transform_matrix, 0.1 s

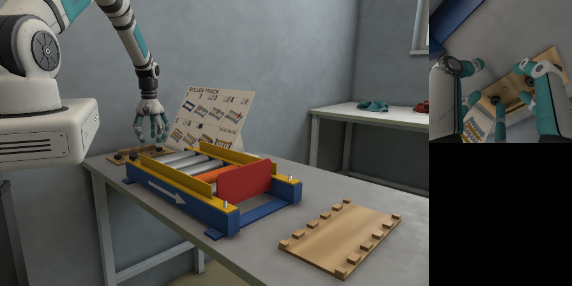R 313 571 96, -1 -1 -100, -41 91 0, 76, tips 0 -54 147, 43 -14 147, 25 34 147, -25 34 147, -42 -14 147. Base. Camera 251 -632 378, 25 94 -26, 97 -26 -2
matrix: -0.911 -0.413 -0.009 0.313 -0.413 0.911 -0.008 0.571 0.012 -0.003 -1.000 0.096; gripper: 0.076; thumb: 0.000 -0.054 0.147; index: 0.043 -0.014 0.147; middle: 0.025 0.034 0.147; ring: -0.025 0.034 0.147; little: -0.042 -0.014 0.147
base: 0.000 0.000 0.000

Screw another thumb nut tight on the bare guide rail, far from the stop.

matrix: -0.883 -0.469 -0.007 0.328 -0.469 0.883 -0.004 0.609 0.008 0.000 -1.000 0.083; gripper: 0.056; thumb: 0.000 -0.043 0.147; index: 0.031 -0.010 0.147; middle: 0.018 0.024 0.147; ring: -0.018 0.024 0.147; little: -0.030 -0.010 0.147
